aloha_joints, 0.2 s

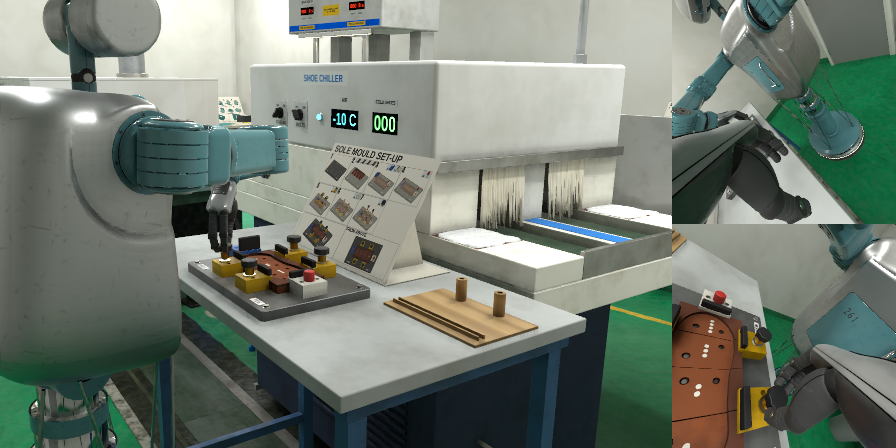R joints 94 -17 -95 52 113 -114 -140, 393 57 87, 0 0 -100, -84 -54 0, 27, tips 15 25 125, 24 68 126, 6 66 125. L joints 89 70 -75 77 122 -106 -101, 419 422 152, 0 0 -100, 43 90 0, 64, tips 15 -7 124, 21 -87 126, 4 -86 125. Torso joints 293. Base. Camera -454 -997 442, 74 64 -23, 66 -75 1
[1.557, 1.216, -1.303, 1.344, 2.125, -1.859, -1.768, 0.67, 0.015, -0.007, 0.124, 0.021, -0.087, 0.126, 0.004, -0.086, 0.125, 1.637, -0.302, -1.658, 0.899, 1.964, -1.989, -2.441, 0.29, 0.015, 0.025, 0.125, 0.024, 0.068, 0.126, 0.006, 0.066, 0.125, 0.293, 0.000, 0.000, 0.000]

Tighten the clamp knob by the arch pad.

[1.559, 1.215, -1.303, 1.345, 2.126, -1.859, -1.765, 0.67, 0.015, -0.007, 0.124, 0.021, -0.087, 0.126, 0.004, -0.086, 0.125, 1.628, -0.212, -1.633, 0.956, 2.055, -1.868, -2.162, 0.10, 0.016, 0.039, 0.121, 0.023, 0.060, 0.124, 0.006, 0.063, 0.123, 0.292, 0.000, 0.000, 0.000]
